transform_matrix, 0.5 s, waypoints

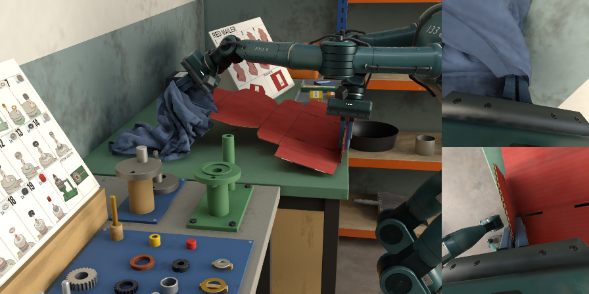R 329 191 28, 8 26 -96, 99 -9 6, 3. L 797 166 155, 82 -5 -56, 57 14 81, 3. Base. Camera 309 1572 523, 23 -91 -34, -97 -24 -3
right matrix: 0.068 0.994 0.082 0.329 0.962 -0.087 0.260 0.191 0.265 0.061 -0.962 0.028; gripper: 0.003
left matrix: -0.038 0.566 0.824 0.797 0.988 0.144 -0.053 0.166 -0.149 0.812 -0.565 0.155; gripper: 0.003
base: 0.000 0.000 0.000

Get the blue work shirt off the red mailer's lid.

right matrix: 0.067 0.998 0.018 0.302 0.964 -0.069 0.257 0.194 0.258 0.000 -0.966 0.024; gripper: 0.000
left matrix: -0.033 0.526 0.850 0.809 0.987 0.152 -0.057 0.167 -0.159 0.836 -0.524 0.164; gripper: 0.000
